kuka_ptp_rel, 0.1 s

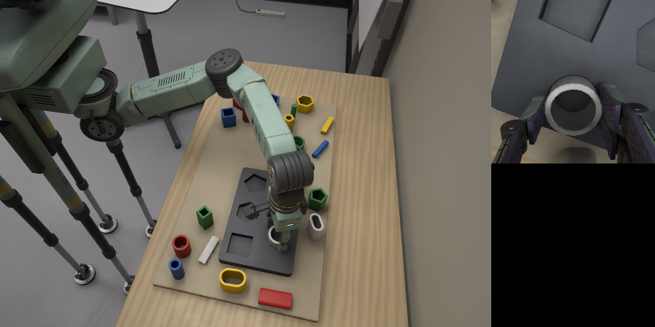R joints -21 109 87 84 72 95 94, 738 -224 59, 0 0 -100, -36 93 0, 50. Torso joints 588. Base. Camera 724 -618 820, -10 61 -79, 98 17 0

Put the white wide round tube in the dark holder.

PTP_REL {A1 0.00, A2 -0.08, A3 0.06, A4 0.07, A5 0.07, A6 -0.09, A7 -0.04}
GRIP(40.6)
